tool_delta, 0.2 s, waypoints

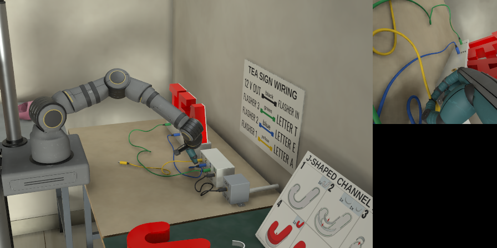R 49 803 1614, 32 94 9, -30 1 95, 0, tips 16 29 90, 16 43 91, 5 37 55. Base. Camera 839, 1 37 93, 100 -2 0

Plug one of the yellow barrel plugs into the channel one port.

R497501500500499500500t499503499i500498499m500500500 B500500500
